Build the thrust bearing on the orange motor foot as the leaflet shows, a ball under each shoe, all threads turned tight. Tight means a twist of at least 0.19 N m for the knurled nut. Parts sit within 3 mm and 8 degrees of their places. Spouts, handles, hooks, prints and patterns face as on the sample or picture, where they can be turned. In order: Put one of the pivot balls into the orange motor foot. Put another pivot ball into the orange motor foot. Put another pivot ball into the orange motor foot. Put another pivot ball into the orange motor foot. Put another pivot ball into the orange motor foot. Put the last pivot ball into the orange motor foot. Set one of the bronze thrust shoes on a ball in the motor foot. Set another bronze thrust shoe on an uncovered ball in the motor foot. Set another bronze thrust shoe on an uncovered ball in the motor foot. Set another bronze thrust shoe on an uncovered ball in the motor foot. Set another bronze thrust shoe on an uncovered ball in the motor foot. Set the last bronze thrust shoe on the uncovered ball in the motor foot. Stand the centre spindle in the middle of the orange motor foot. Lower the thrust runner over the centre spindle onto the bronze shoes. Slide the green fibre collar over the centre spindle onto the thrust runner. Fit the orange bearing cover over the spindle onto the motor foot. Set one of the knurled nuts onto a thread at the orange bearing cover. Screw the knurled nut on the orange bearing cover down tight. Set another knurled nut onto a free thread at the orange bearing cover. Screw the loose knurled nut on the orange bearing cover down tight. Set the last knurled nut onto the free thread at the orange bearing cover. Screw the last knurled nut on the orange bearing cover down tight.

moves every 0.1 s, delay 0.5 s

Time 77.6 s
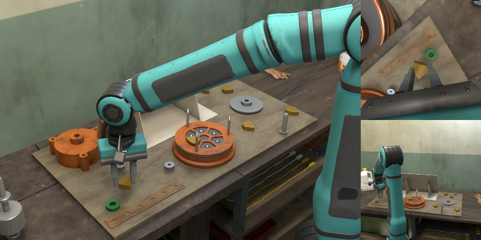C533 R477692479499600500403499475032

R562495538501514499500
R557496545501514499500
R552496551501514499500
R546497556501514499500
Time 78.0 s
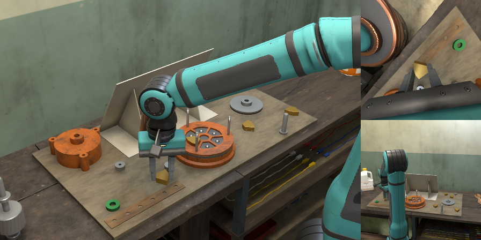C533 R500690485499600499400499491032

R540497561501514499500
R532498565501514499500
R524498568501513499500
R515499562501512499500
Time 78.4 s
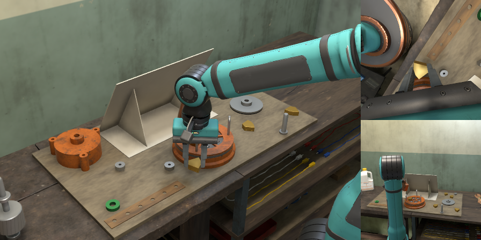C533 R519689499499600499400500508032

R508499551501509500500
R504500534501506500500
hold
hold
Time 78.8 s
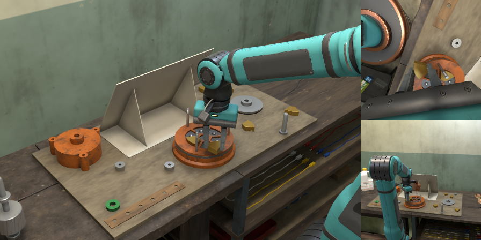C533 R530689519500600499403500523032

hold
hold
hold
hold
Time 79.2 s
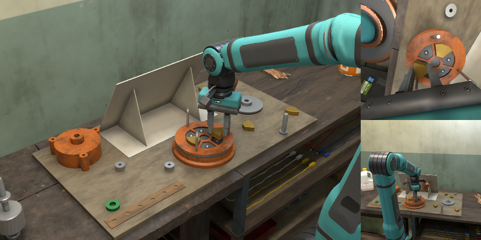C533 R532689533500600500405500532032

hold
R499499500
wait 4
R500501499
R500505498501500500500
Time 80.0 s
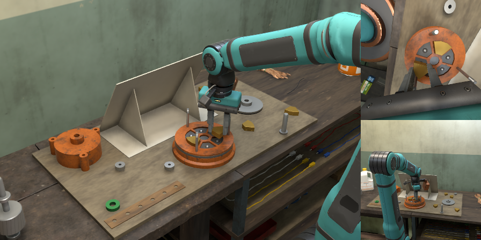C533 R532689533500600500405500532032

R500509498
R500511498
R500510499
R500509500
R500506500
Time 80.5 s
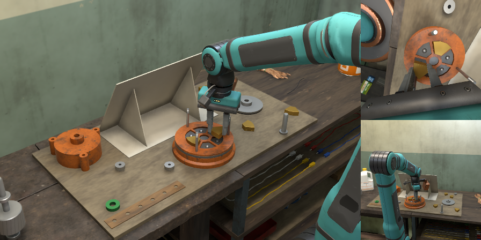C533 R532690533500600500405500532032

R501504500
hold
R501500499
R500499499
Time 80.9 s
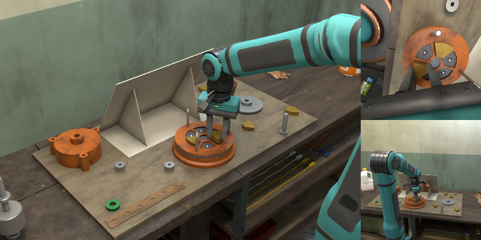C533 R532694533500600501405500532032

hold
hold
R500499499500500500510
R500499499500500500508
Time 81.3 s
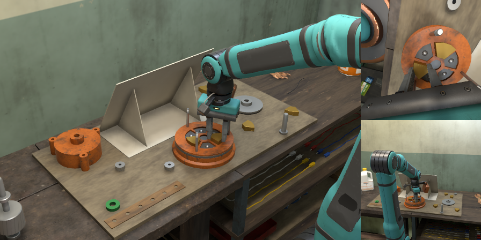C533 R532695533500600501405500532032

hold
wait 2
R501499500
hold
hold
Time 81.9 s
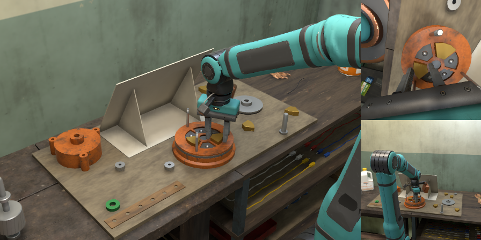C533 R532695533500600501405500532040

hold
R500489499500501500506
R501478500500504500500
R504462502500510500500
R508453506500517500500
R517452512500521500500
R525457519500523500500
R533469527500524500500
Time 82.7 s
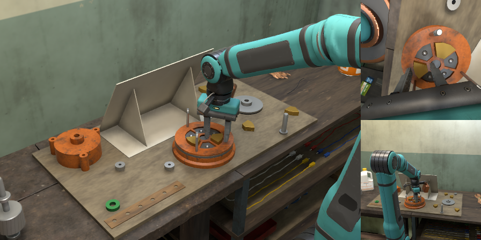C533 R532693533500600500406500533046

R539480531500524500500
R542490534500524499500
R544496535500523499500
R545499536500523499500
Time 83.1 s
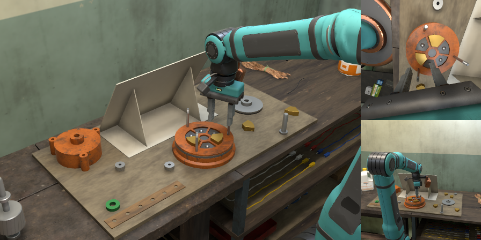C533 R536678537500600501415500552046

R545501536500523500500
R545502536500523500500
R545503536500524499500
R545504536501524499500
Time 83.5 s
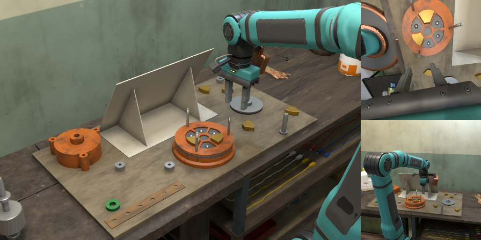C533 R549673547500600500432500573046

R544506536501524499500
R544508535501523499500
R544510535500523499500
R544513535500523499500
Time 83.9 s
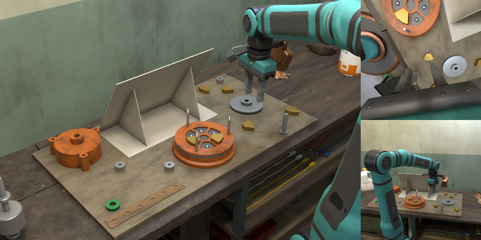C533 R563673560499600499454500589046

R543517534500524499500
R541521533500524500500
R538527530500523500500
R533534526500523500500
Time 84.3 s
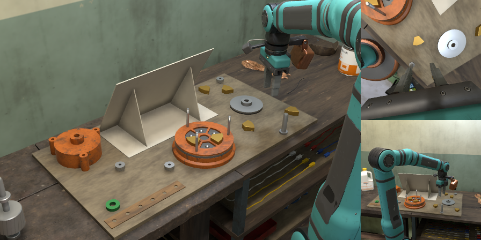C533 R577676572500600500479500598046

R526539520501522499500
R517536513501519499500
R509528506501514499500
R503516502
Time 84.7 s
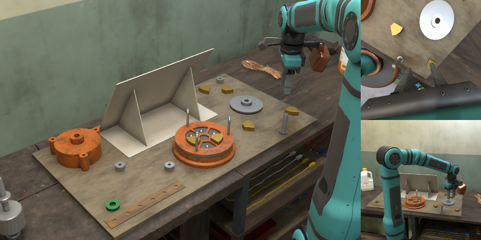C533 R591682583499600499506501600046

hold
hold
hold
hold
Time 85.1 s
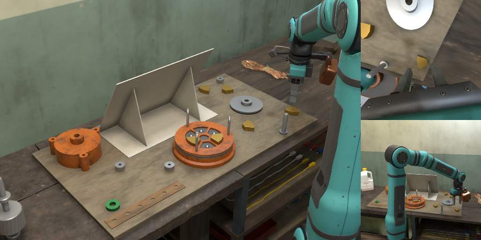C533 R598694589500600500528500596046

hold
hold
R500498498
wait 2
R500505499
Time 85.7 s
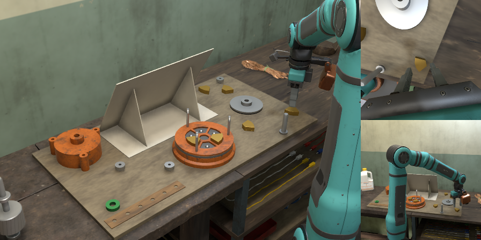C533 R598696589500600500531500595046

R500512499500501500500
R500519499
R500520499
R500516499
R500511499
R500506499
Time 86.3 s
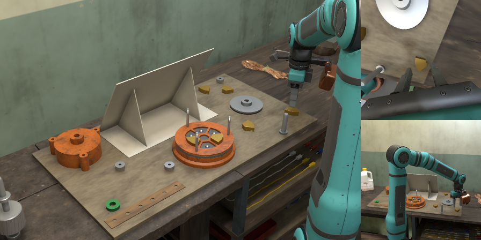C533 R598698589500600500531500595046

hold
hold
hold
R500499499500500500460
